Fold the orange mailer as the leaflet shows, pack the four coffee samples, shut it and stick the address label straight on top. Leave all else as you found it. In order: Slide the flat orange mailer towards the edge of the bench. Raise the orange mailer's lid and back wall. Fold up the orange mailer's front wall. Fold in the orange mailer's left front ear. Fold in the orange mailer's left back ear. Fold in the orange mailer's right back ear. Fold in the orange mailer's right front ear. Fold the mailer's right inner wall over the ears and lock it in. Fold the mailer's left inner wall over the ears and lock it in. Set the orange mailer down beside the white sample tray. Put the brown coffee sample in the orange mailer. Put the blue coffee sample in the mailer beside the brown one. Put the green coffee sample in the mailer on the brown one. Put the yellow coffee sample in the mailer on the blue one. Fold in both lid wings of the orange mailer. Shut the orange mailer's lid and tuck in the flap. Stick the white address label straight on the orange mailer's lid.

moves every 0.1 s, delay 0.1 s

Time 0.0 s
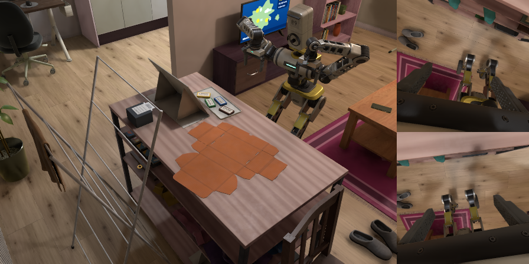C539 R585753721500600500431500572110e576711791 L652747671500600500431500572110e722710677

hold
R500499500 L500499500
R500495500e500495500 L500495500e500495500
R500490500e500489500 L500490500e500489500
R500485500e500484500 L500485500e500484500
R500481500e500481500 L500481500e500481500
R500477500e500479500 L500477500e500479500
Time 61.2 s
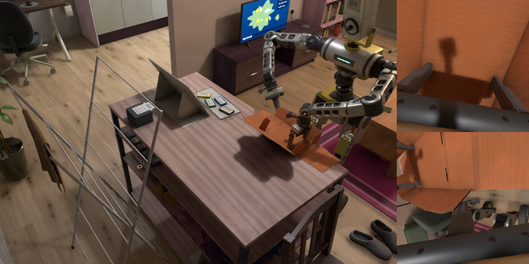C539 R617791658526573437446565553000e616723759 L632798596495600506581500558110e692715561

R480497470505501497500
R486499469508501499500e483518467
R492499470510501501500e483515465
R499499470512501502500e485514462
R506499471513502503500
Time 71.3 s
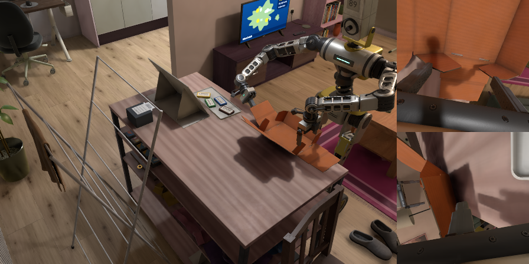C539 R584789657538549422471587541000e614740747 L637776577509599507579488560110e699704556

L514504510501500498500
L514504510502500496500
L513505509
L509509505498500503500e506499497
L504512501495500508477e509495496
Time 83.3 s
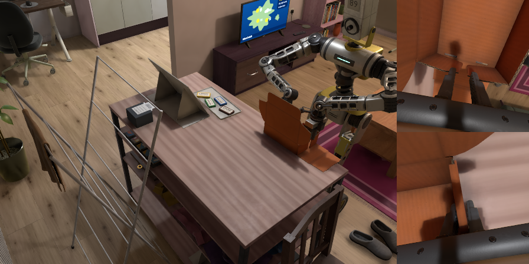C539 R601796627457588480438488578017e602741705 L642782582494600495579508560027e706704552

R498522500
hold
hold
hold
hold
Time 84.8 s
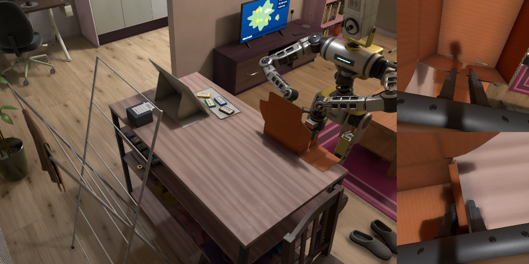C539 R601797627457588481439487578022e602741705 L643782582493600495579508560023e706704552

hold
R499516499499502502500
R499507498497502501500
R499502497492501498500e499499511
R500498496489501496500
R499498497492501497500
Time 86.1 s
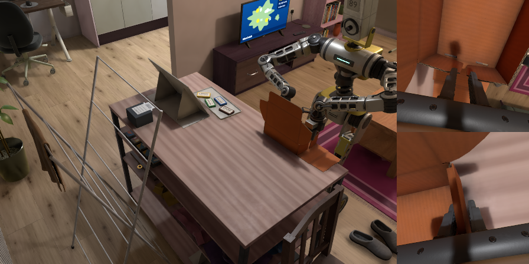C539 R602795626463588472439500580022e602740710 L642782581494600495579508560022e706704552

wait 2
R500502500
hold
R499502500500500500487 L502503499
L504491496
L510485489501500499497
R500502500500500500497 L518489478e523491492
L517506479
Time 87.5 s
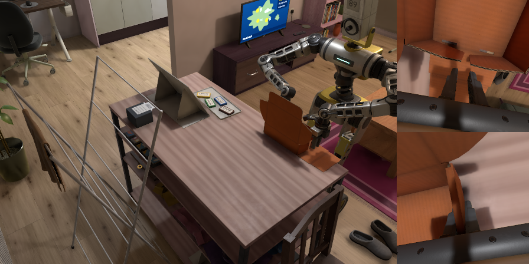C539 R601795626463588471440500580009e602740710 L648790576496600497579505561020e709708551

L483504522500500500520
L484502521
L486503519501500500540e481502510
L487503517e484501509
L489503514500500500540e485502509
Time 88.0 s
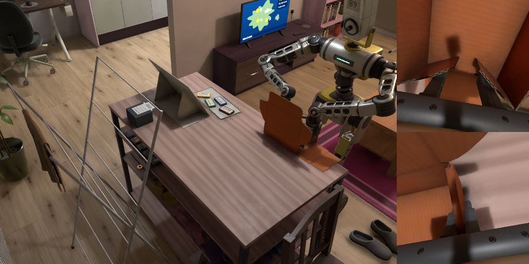C539 R601795626463588472440500580009e602740710 L640793586496600497579505561070e700709555

L491504512
L494503508
hold
L501498499500500500490
L503494496500501500490
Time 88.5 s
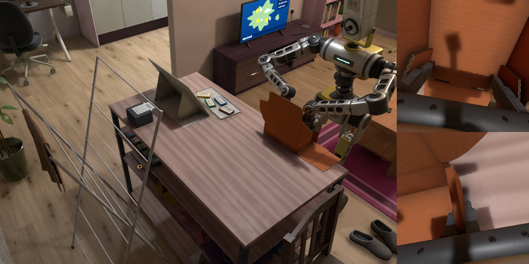C539 R601795626463588471439500579009e602740710 L636794591496600497579505561104e695710558

L505484492500500501490
L508474488500500501490
L508476490500500500460
L504488495500500499460
L500497499500500499460
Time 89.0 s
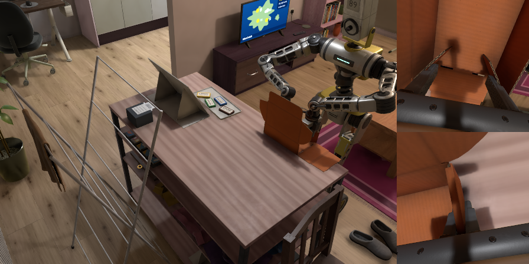C539 R601795626463588471439500580009e602740710 L639785587495600497580505560084e701706555

L499500500500500500477
hold
L500501500
hold
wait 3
L500501500
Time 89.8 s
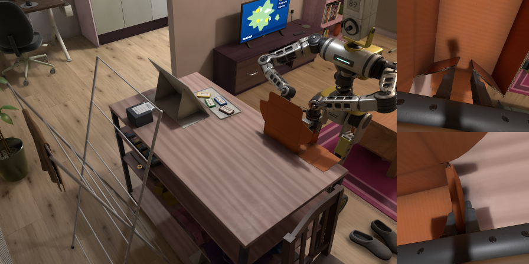C539 R601795626463588471439500580009e602740710 L640784587496600497580505560030e701705555

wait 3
L503489498501488499470
L509477495502476498500e509487496
L516475492503469500500e521484491
L522480489502465503500e528488489
L527491488501463506500e536495487
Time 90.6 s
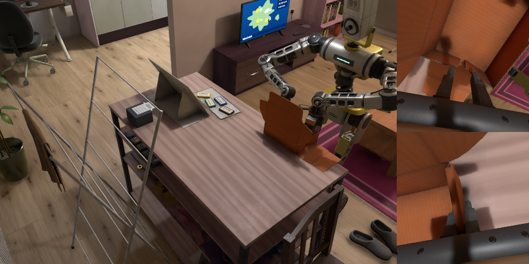C539 R601795626463588471439500580009e602740710 L643776585497600499558503581030e706701553

L528500488499463508500e538497488
L529505488498463510500
L529506488498463510500
L529508488499463511500
L529514488499466512500
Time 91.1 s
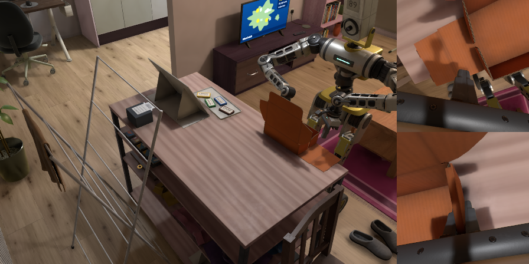C539 R601795626463588471439500580009e601740710 L659775578484598491491508599000e726700547

L528525490499475515500
L525535493499484518500
L524539494499488520500
L522539494499489520500
L518540492499489519500e528523509
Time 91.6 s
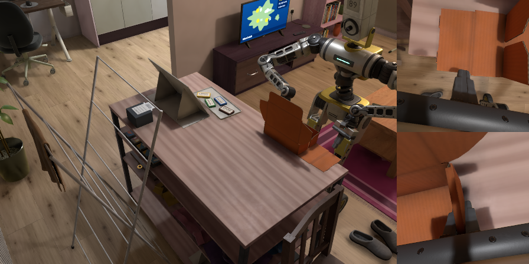C539 R601795626463588471439500580009e602740710 L674790573461590479449498586000e750713547

L513541488498490517500e515521507
L501532485499495511500
L489521483
L488510487
L494503495
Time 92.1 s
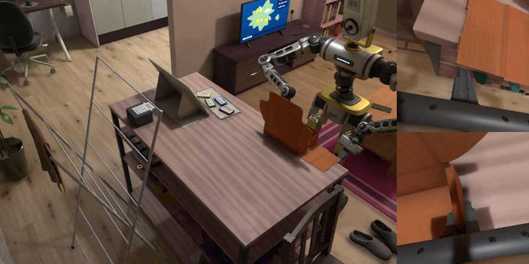C539 R601795626463588471439500580009e602740710 L677809567444578472440486579000e756723550

hold
hold
hold
hold
L499487495502499502500
L497474491505500504500
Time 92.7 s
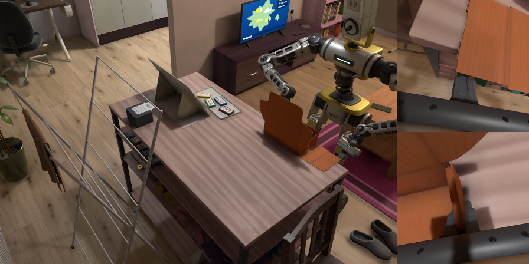C539 R601795626463588471439500580009e602740710 L676807565444578472440484578000e756722550

L496467493512501505500
L495463497518501506500
L494463499520502507500
L492469502517503507500
R500502500 L490474504515503505500
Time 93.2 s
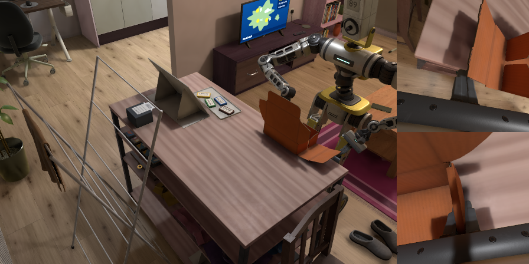C539 R601795626463588471441501581009e602740710 L673789564435576497445456571000e771712554

L490477505514503504500
L490477505514504504500
L490477505514504504500
L480475504513506499500
L466471503512511490500
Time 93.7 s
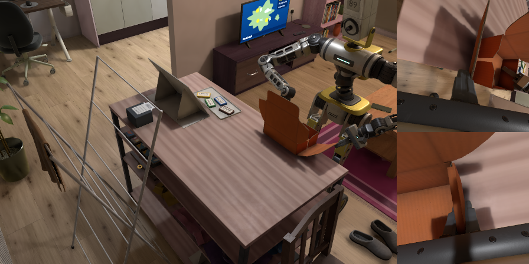C539 R601795626463588471441501581009e602740710 L667776566432570521453437561000e770709554

L454471507506514481500e431477476
L451475510494512474500e412469481
L458481517483507473500e412468493
L467487526478502478512e419466506
L475496529478499483500e429468515
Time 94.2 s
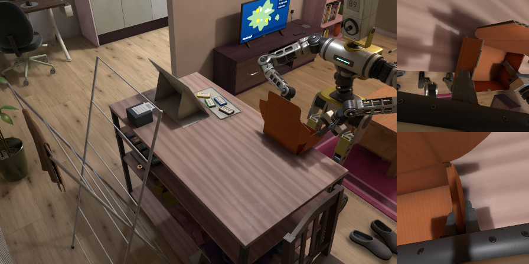C539 R601795626463588472440501580009e602740710 L644764574471594517443469576000e728694548

L478505527482499487535e435478521
L483512521486500490500e447489521
L490516512489500492521e463495517
L496519505493500495500e476502511
L499520501497500498511e490507503
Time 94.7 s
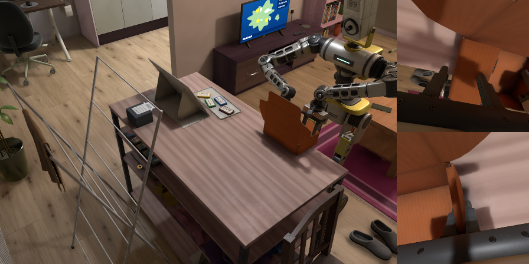C539 R601795626463588472440500580009e602740710 L637769583488599493439499579056e705687556

L501521499e495509500
L502520498500500500505
L501520499
L500519501500500500495
L499519502
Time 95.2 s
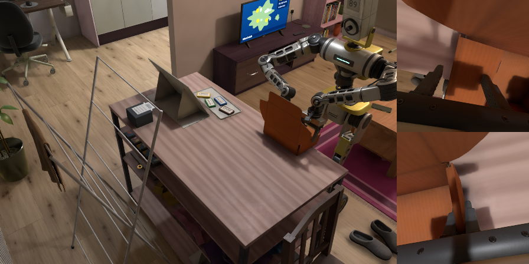C539 R601795626463588472440500580009e602740710 L637780583489599491439500579070e700693557

L499519501500500500485
L499520500
L501522498500500499488
L502521498499500500500e495508502
L501517498498500503494
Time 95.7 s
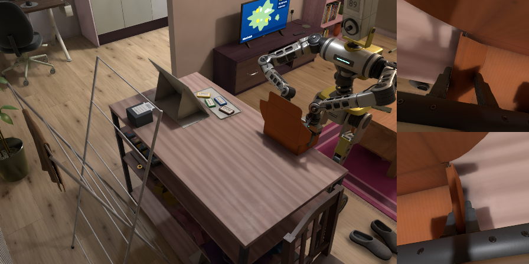C539 R601795626463588472440500580009e602740710 L637790583489599491439500579043e698698557

L501513498495500507500e503508497
L502510498490500512493e507512494
L500506497487500514500e503511497
L497503496485501514478e503516497
L497502495488500510500e502517498
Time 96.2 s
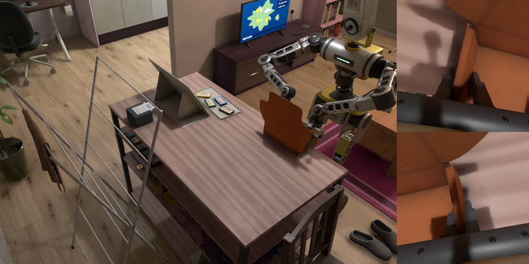C539 R601795626462588472440499580009e602740710 L637794581468591474440502580015e700704555

L498504498494500504500
L499503498496499500500
L501503497496499498500
L501502496497499498497
L501502496497499498506
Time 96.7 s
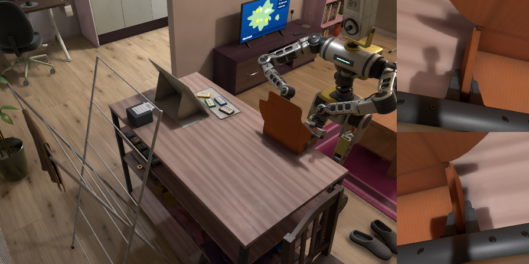C539 R601795626462588472440499580009e602740710 L637794580464588470440502580009e701706555

hold
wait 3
L501507497496499497505
L501512496494499496500
L501517496
L502521496496498496505
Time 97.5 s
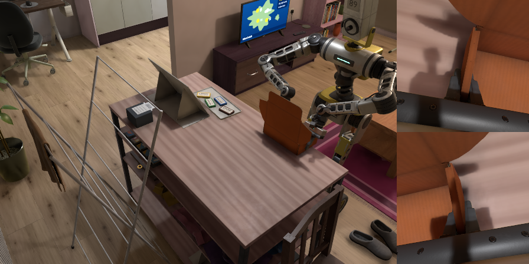C539 R601795626462588472440500580009e602740710 L638795580464588469440504580010e701707555

L502520497
hold
hold
hold
hold
L502519496492498494509
